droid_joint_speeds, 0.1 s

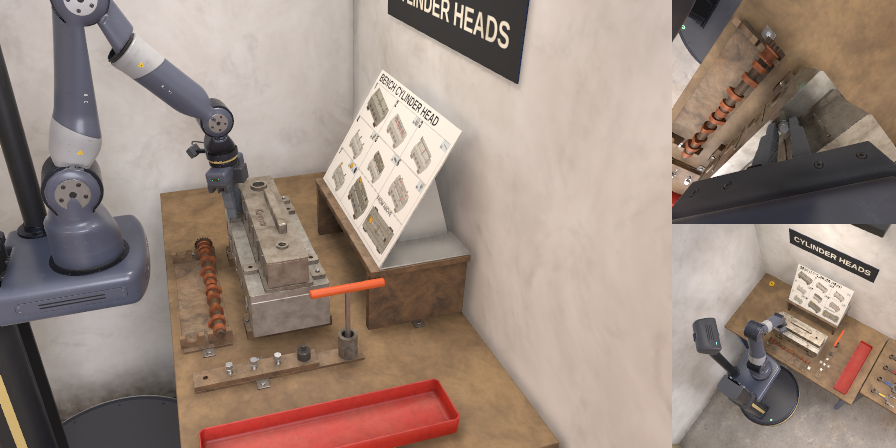R joints -5 18 117 -1 39 -145, 380 28 126, 10 0 -100, 49 87 4, 18. Torso joints 545. Base. Camera 261 -1239 793, 24 84 -49, 96 -28 -1

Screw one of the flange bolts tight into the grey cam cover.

[0.01, -0.01, 0.00, -0.01, 0.02, 0.02, 1.00, 0.000, 0.000, 0.000, 0.00]
